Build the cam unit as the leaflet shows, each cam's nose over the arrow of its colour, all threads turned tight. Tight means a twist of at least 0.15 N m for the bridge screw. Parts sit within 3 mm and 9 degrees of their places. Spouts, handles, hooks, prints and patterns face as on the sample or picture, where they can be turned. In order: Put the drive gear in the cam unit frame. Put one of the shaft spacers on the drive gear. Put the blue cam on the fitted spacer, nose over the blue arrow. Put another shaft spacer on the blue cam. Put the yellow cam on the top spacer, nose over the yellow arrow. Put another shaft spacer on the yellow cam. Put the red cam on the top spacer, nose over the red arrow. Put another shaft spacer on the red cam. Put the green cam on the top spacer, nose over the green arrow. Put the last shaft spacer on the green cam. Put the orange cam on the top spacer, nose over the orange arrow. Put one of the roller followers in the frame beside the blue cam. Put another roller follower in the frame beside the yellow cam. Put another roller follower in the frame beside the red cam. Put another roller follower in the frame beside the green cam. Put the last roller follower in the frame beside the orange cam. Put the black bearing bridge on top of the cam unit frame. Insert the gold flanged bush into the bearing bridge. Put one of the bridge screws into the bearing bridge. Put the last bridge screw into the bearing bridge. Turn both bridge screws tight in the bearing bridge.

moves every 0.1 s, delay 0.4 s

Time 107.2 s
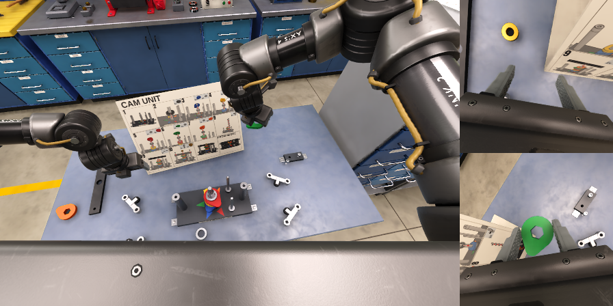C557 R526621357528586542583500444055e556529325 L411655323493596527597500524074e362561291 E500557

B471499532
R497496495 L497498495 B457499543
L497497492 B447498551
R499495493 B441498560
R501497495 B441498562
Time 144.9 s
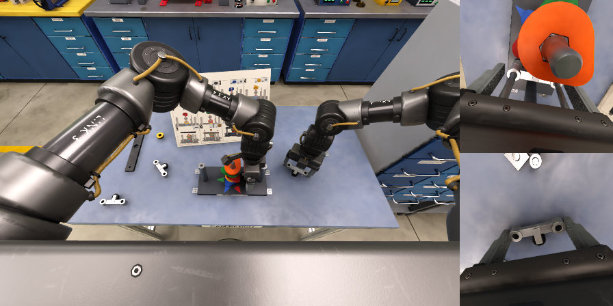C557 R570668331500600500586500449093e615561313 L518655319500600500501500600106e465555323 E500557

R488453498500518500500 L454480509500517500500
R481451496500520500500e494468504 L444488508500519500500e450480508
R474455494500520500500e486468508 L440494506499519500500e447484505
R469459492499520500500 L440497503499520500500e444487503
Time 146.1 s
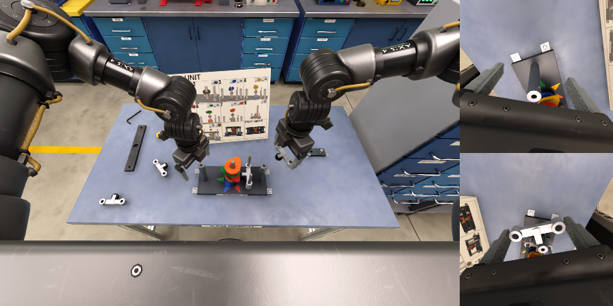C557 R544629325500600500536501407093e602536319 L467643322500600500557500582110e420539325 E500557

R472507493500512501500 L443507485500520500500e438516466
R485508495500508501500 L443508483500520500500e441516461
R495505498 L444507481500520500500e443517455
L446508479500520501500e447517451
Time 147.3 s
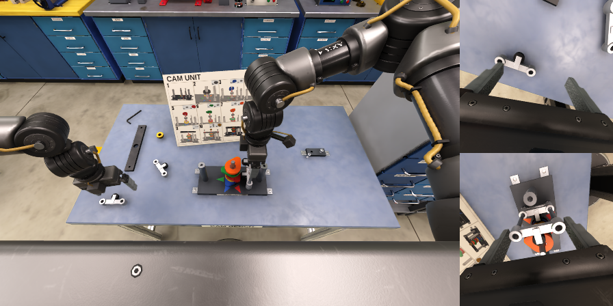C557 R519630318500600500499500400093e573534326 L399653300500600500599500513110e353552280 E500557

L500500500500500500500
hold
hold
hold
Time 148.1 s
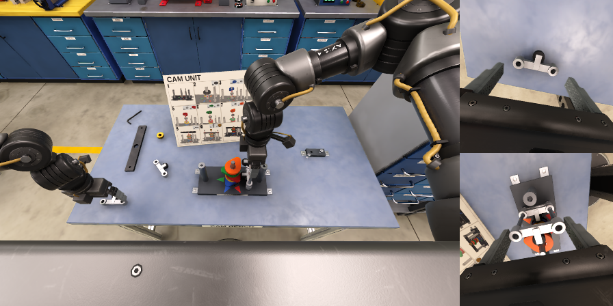C557 R519630319500600500499500400093e573535326 L391658296500600500600500501110e348556268 E500557

hold
R500502499
R500505499
R500510500
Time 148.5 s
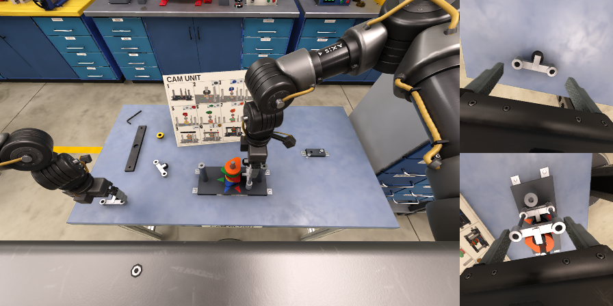C557 R519630319500600500499500400093e573535326 L392658296500600500600500501110e348556269 E500557

R499516500
R499524500
R500530499
R501532500500501500500
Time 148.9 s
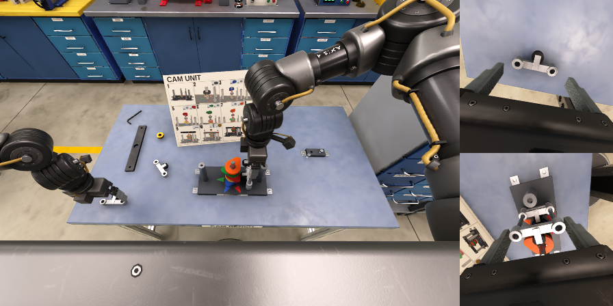C557 R519632318500600500499500400093e573536326 L392658296500600500600500501110e348556269 E500557

R501529500
R501521500
R500511500
R500504499
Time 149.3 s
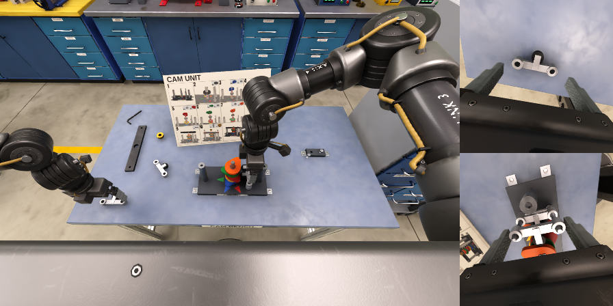C557 R519642318500600500499500400093e572544327 L392658296500600500600500501110e348556269 E500557

L500500500
hold
hold
L500504500
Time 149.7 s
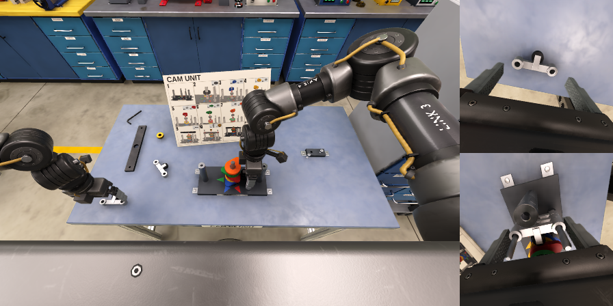C557 R519650319500600500498500400093e571551328 L392658296500600500600500501110e348556269 E500557

L499509500
L498517500
L499521500
L500519499
L500513500
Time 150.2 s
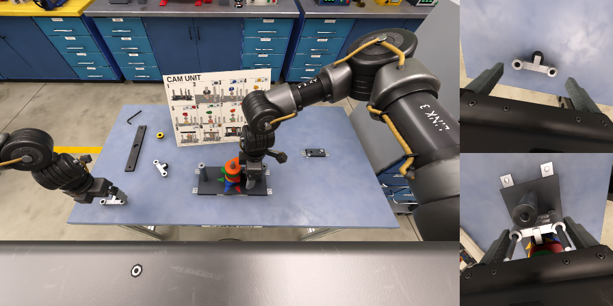C557 R519650318500600500498500400093e571552328 L392658296500600500600500501110e348556269 E500557

L500507500
L500502500
hold
R500500500500500500513 L500499499500500500471
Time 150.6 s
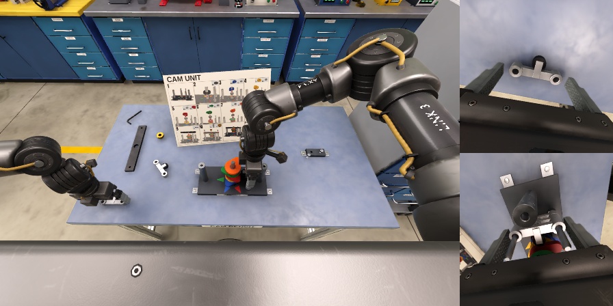C557 R519650318500600500498500400093e571552328 L391666296500600500600500501110e349559271 E500557

hold
L500500500
hold
hold
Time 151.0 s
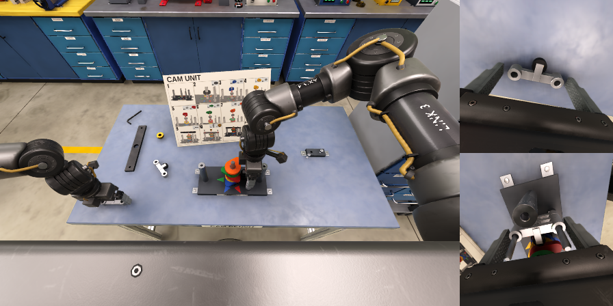C557 R519650318500600500498500400093e571552328 L391668296500600500600500501110e349560271 E500557

hold
hold
hold
R500494500 L501493500500499500500
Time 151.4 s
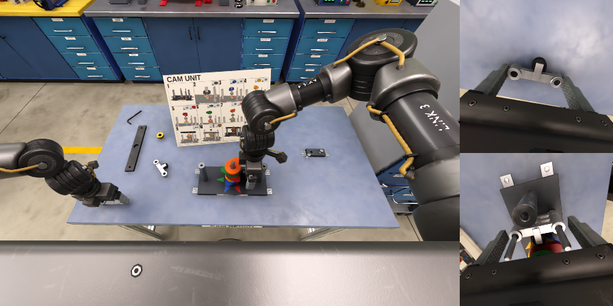C557 R519650319500600500498500400106e571552328 L391668296500600500600500501093e349560271 E500557

R502487500500499500500 L503485500500498500500
R510482503500495500500e510481499 L511474502500493500500e499495499
R520482507500490500500 L521466503500488500500e505485513
R531487513500485500500 L534462506500484500500
R540494516500481500500 L544463508500483500500
R544499518500480500500 L551467509499482500500
R545500518500479500500 L553470510499482500500
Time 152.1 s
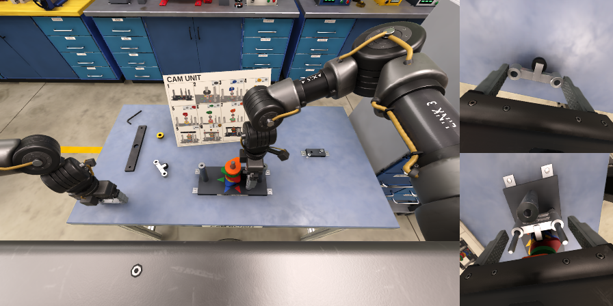C557 R520646319500600500501500400106e573548327 L393662296500600500600500505093e349559270 E500557

R544501518500479500500e538493488 L554473510499482500500e545479556
R544501518500480500460 L554475508500481500500
R544502518500480500460 L555477508500481500500
R544503517500479500460 L556478509500481500500
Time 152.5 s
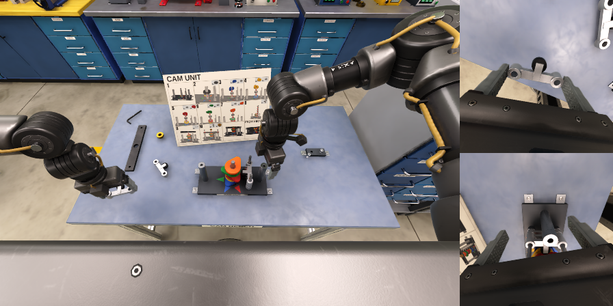C557 R534642325500600500525500403106e587543325 L409647299500600500596500528093e356551284 E500557

R544504517500479500460 L556480510500481500500
R544504519501479500460 L557481510500481500500e560478531
R543504518501479500460 L557482510500481499500e560479524
R543505518500479500471e522505487 L557483510500482499500
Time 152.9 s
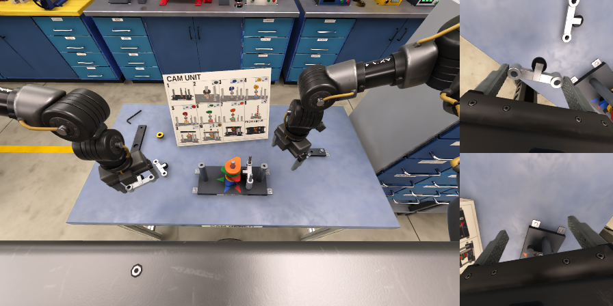C557 R552642332500600500552500414104e603540320 L431637303500600500585500552093e376543306 E500557

R543506517500479500500e522508487 L557484510500482499500
R543508517500479500500e521512487 L557486510500482500500
R542509517501479500500e518512488 L558488510500482500500
R542512517501479499500 L559490510500481500500e556488504
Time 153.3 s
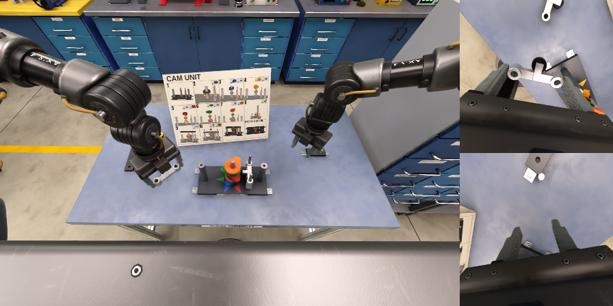C557 R570644340500600500574500433046e614540314 L453629307500600500569500572093e400534319 E500557

R538513515501481499500 L559491510500481499500e557484499
R530514513500484500500e505514497 L558494510500482499500e555490497
R520514507500488500500e505516497 L558499510501482499500
R510511504500492500500e501510500 L556505510501482500500
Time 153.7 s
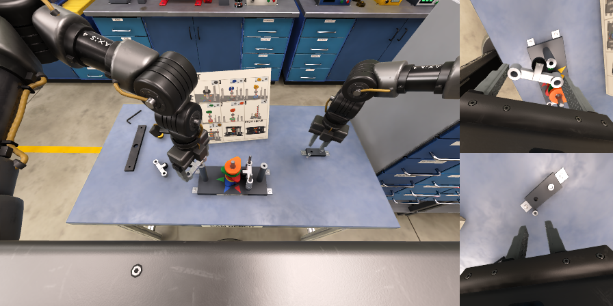C557 R588647347499600500591500458032e622544309 L477623312499600500548500588093e423529324 E500557

Re500505501 L549512508500484500500
L538518506500486499500
L522520504501490499500
R499499500501500499500 L508516502501494499500
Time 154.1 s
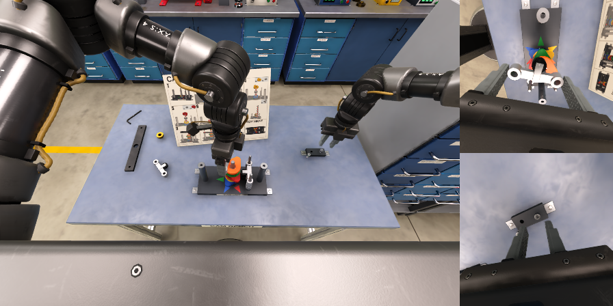C557 R600653352499600500598500480032e624549307 L501621316500600500524500597093e446526324 E500557

L500509501
L499502500500499500500
hold
hold
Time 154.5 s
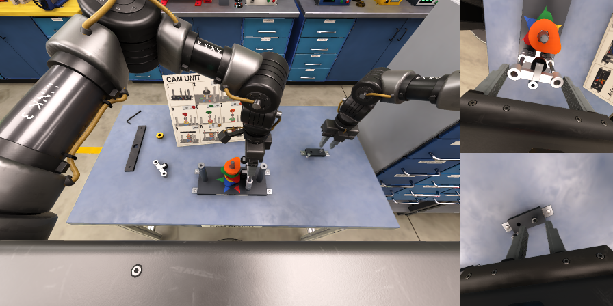C557 R601655352500600499599500483032e624551307 L517628318500600500503500600093e462533322 E500557

hold
L500503499
L499507499
L500514499500501500500
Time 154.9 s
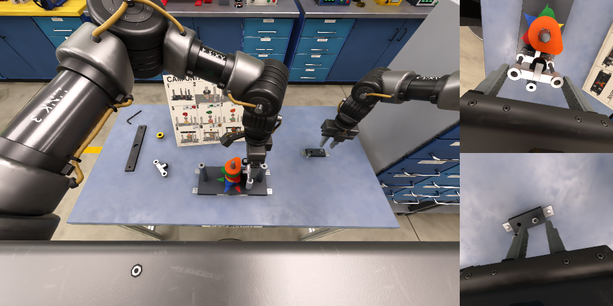C557 R601655353500600500599500483032e625551307 L518630319500600500501500600093e463535322 E500557

L500520500
L500526500
L500528500
L500522500
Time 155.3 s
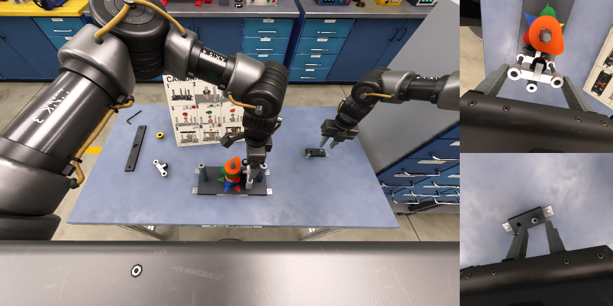C557 R601655353500600500599500483032e625551307 L518631319500600500501500600093e463536322 E500557

L500513500
L499505499
L499501499
hold
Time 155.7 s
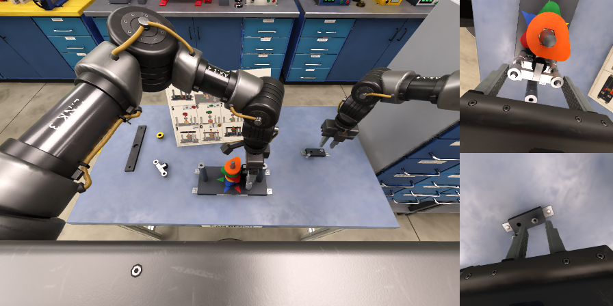C557 R601655353500600500599500483032e624551307 L518641319500600500502500600093e464544323 E500557

L500500500
hold
L500500500500500500513
hold
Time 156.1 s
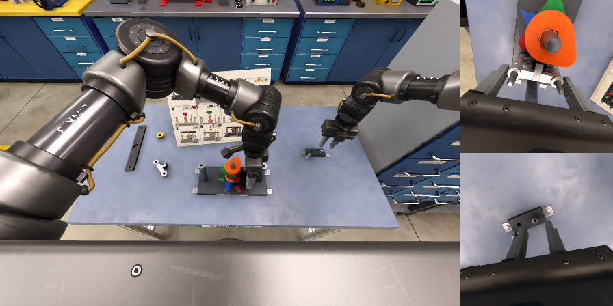C557 R601655353500600500599500483032e625551307 L518645319500600500502500600093e464546323 E500557

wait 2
R499500500500498500500 L500497500
R499500500500495500500 L499491500
R500500500500490500500 L498484500500502500500
R500500500500485500500 L496479500500506500500
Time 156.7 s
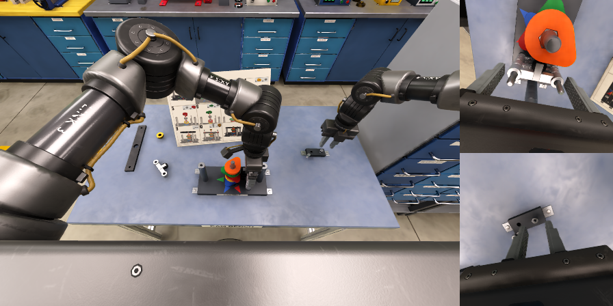C557 R601655353500600500599500483032e625551307 L518645319500600500502500600106e465547323 E500557

R500500500500484500500 L490478501500511500500e489478501
R499500500500487500500 L481481503500516500500e482476502
R499499499500492500500 L474484504499520500500
L470488504499521500500
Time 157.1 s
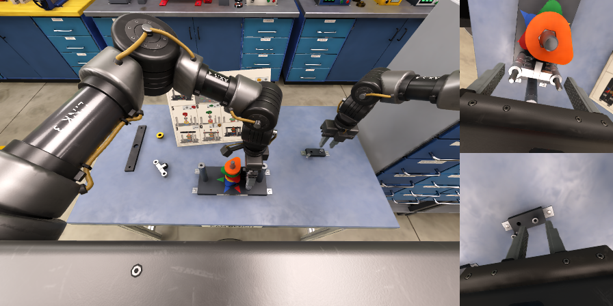C557 R601655353500600500600500490032e624551307 L518641319500600500503500600106e464544323 E500557

L470491504500521500500
L469493505500521500500
L469494505500520500500
L469496504500520500500
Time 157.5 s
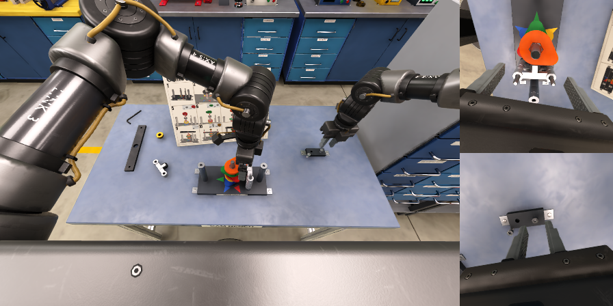C557 R601655353500600500600500508032e624550308 L511633320500600500523500597106e457535324 E500557

R500500500 L469497504500520500500
L468498505500520500500
L468499505500521500500e473491498
L468500505500521501500
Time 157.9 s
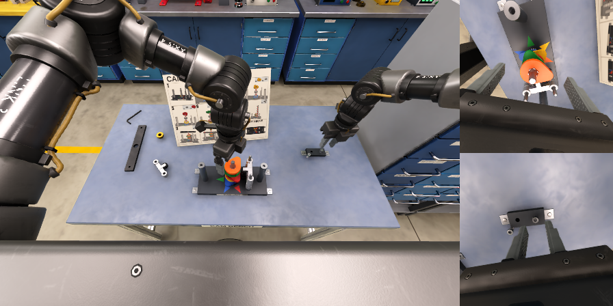C557 R601654353500600500600500509032e624550308 L499630322500600500551500586106e445530325 E500557

R500500500 L468500505500521501504
L469501504500520500500
L469502504500520500500
L468502505500520500500
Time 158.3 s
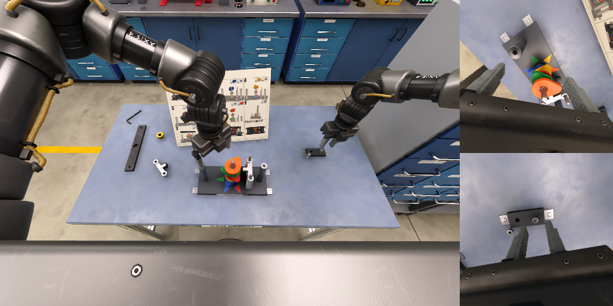C557 R601655353500600500600500509032e624550308 L486629323501600500574500568106e434527325 E500557

L468503505500521500500
L469504505500521500500
L469506504500521500500
L469507504500520500500e476500493
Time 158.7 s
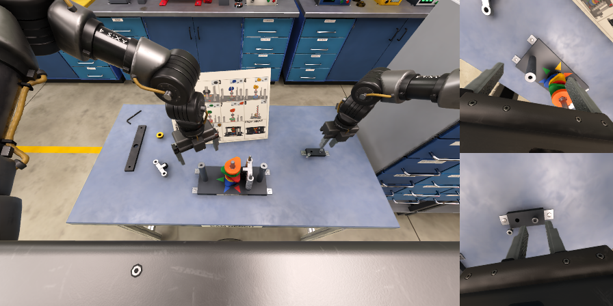C557 R601655353500600500600500509032e624550308 L473630325500600500590500543110e422526323 E500557

L469508504500520500500e474505493
L470508505500520500500e471513493
L470510504500521500500e470514492
L470512504500521500500e470517491
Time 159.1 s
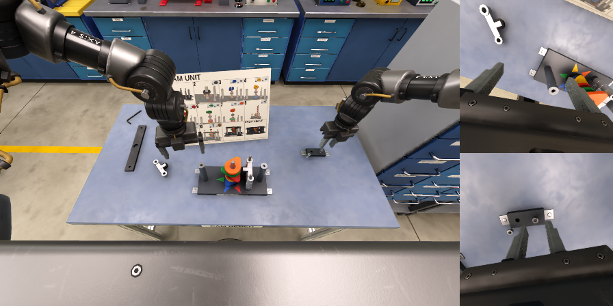C557 R601655353500600500600500509032e624550308 L460631327500600500599500515110e410526321 E500557

L472514504500521500500e472518491
L473515504501521500500e475519491
L475517504501520500500e477522491
L476520504500520500500e481522492
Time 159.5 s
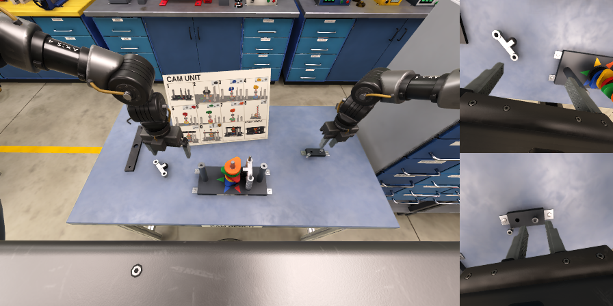C557 R601655353500600500600500509032e624550308 L448635329500600500599500486110e399530318 E500557

L478523503500520501500e486520494
L482525503500521500500e487523494
L487525502500519500500e489526495
L491523501500517500500e494520498
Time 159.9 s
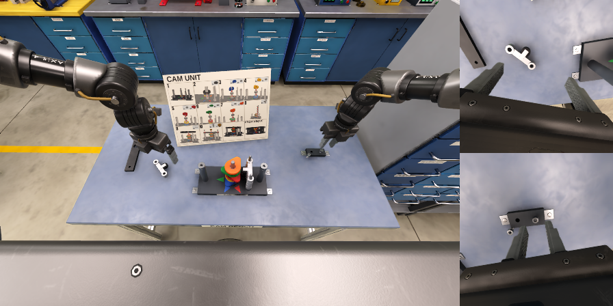C557 R601655353500600500600500509032e624550308 L437641331501600500591500458110e388538314 E500557

L495519500501513500500
L499513500501509500500
L501507500501505500500
L500503500500502500500
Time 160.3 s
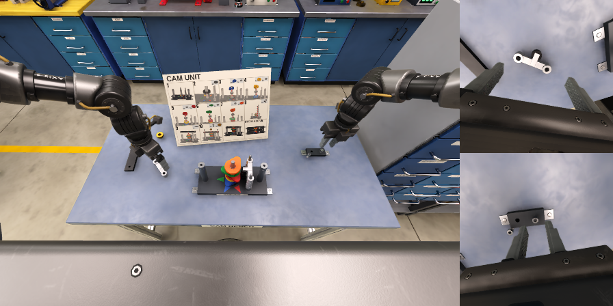C557 R601654353500600500600500509032e624550308 L429651332500600499575499434110e383547311 E500557

hold
hold
hold
L500504500
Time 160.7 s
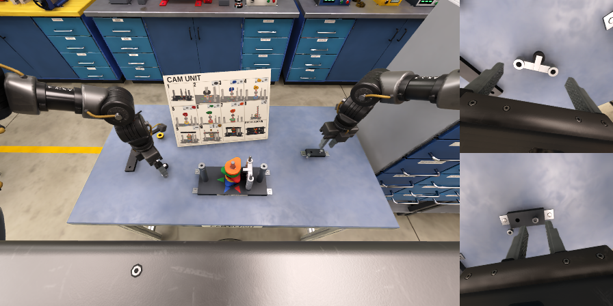C557 R601655353500600500600500509032e624550308 L428658332500600500565500424110e383552312 E500557

L501509500
L501517499
L500521500
L499520500
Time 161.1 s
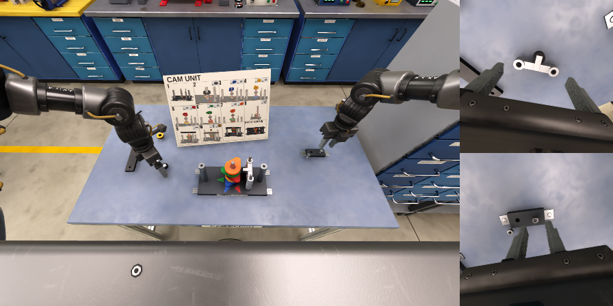C557 R601655353500600500600500509032e624550308 L428658332500600500565500424110e383552312 E500557

L500514500
L500507499
hold
hold
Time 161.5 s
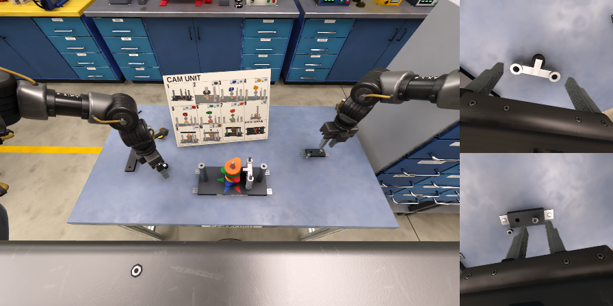C557 R601655353500600500600500509032e624550308 L428664332500600500565500424110e384557312 E500557

L500500500500500500471
hold
hold
hold
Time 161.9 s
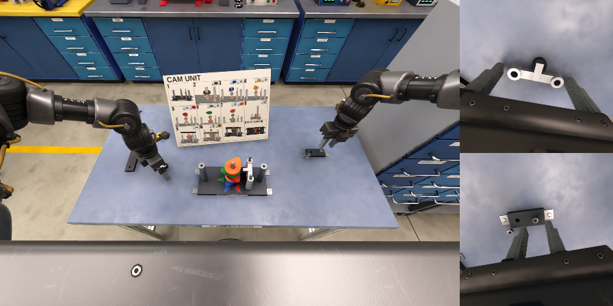C557 R601655353500600500600500509032e624550308 L428668332500600500565500424110e384559312 E500557

hold
hold
hold
hold
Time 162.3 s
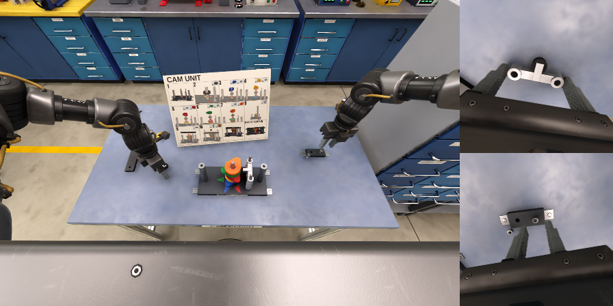C557 R601655353500600500600500509032e624550308 L428668332500600500565500424094e385559312 E500557

L500493500500498500500
L501486500500495500500
L505477499500490500500
L510473498500485500500
L515472498500481500500
L519474497500480500500e509484507
L522475497500479500500
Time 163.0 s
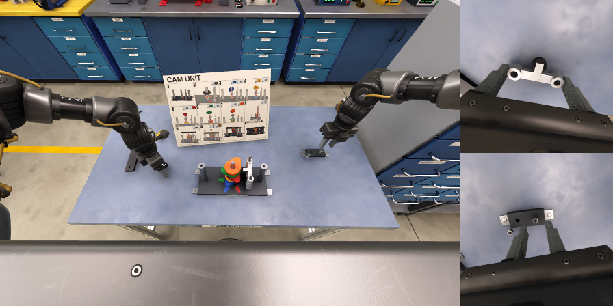C557 R601655353500600500600500509032e624550308 L428665332500600500567500426093e384558312 E500557

L524476497500479500500
L525478496499479500500
L526479495499479500500
L527481496500480500500
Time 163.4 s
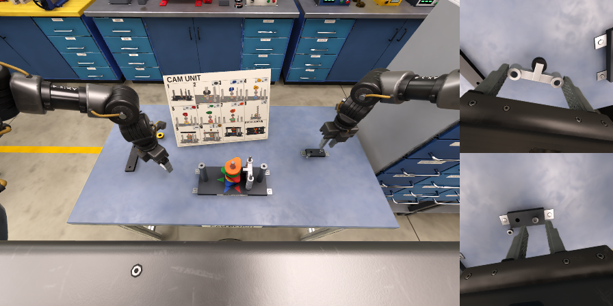C557 R601655353500600500600500509032e624550308 L433655331500600500583500445093e385552313 E500557

L528481496500480500500
L528482496500479500500
L528483495500479500500
L529484495500479500500e527488509
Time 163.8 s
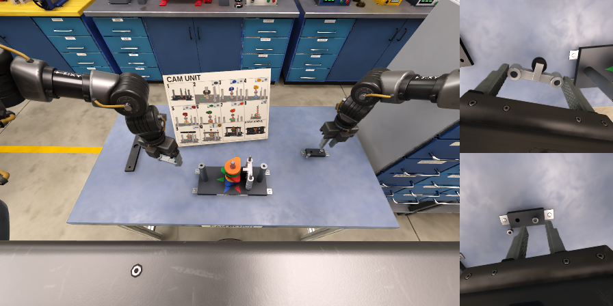C557 R601655353500600500600500509032e624550308 L443645330500600500596500472093e391547317 E500557

L530484496500479500500e528486508
L530485496500479500500e531481507
L529486495499480500500e529483506
L530486495499480500500e530484505
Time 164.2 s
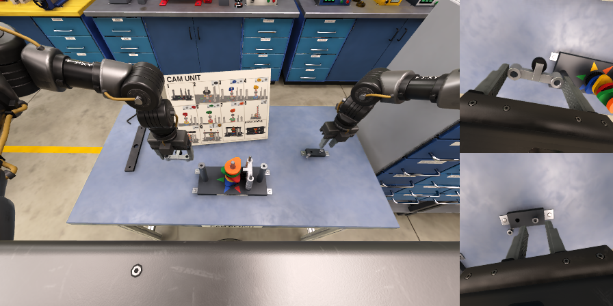C557 R601655353500600500600500509032e624550308 L455638328500600500600500500093e400543320 E500557

L530487495500479500500e529490504
L530488495500479500500e527494504
L530488495500480500500e527494503
L531489495500480500500e531487501
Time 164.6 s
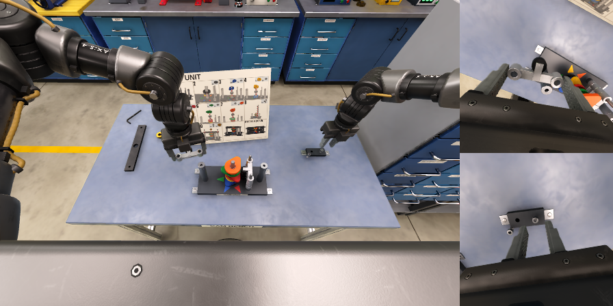C557 R601655353500600500600500509032e624550308 L467631326500600500596500529093e412536323 E500557

L532490495500480500500e534485499
L532490495500479500500e531489499
L532492495500479500500
L532493495500479499500
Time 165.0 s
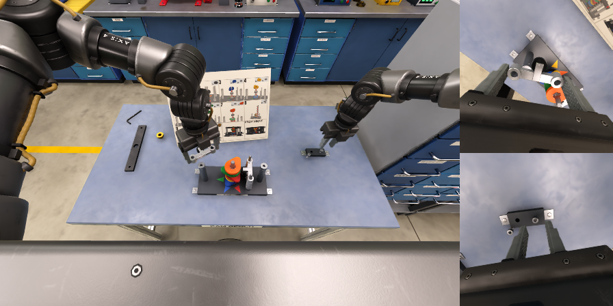C557 R601655353500600500600500509032e624550308 L479627324500600500583500556093e424533325 E500557

L531495495500480499500
L532496495500480500500e531499497
L533499495500479500500e537492493
L533502495501479500500e535495493
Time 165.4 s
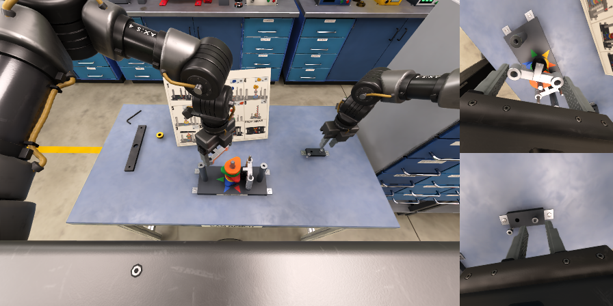C557 R601655353500600500600500509032e624550308 L492623322500600500563501578093e437528325 E500557

L531506495501480500500e531505495
L526513495500480500500e527515497
L520519497500481500500
L511518498500486499500
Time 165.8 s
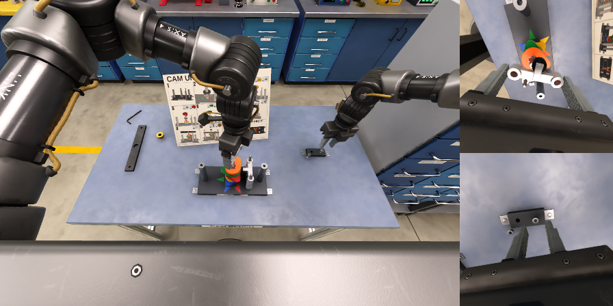C557 R601655353500600500600500509032e624550308 L506621320500600499538500593093e450528324 E500557

L505513499500491499500
L501507500500495500500
L500503500500498500500
hold
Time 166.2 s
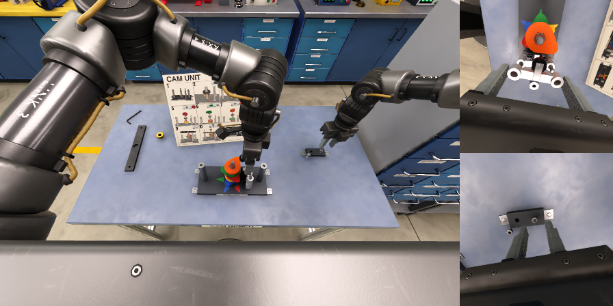C557 R601655353500600500600500509032e624550308 L517626319499600500510500599093e461532322 E500557

hold
L499501500
L499504500
L499509499
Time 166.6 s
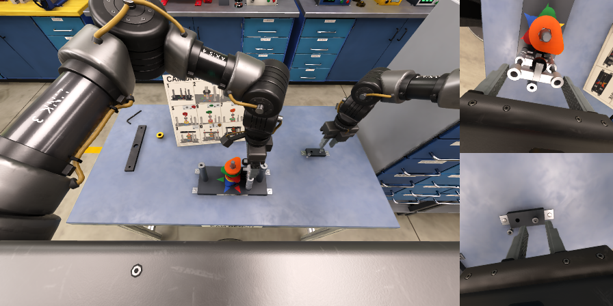C557 R601655353500600500600500509032e624550308 L518630319500600500501500600093e463536322 E500557

L500513500
L500516500
L500517500
L500513500
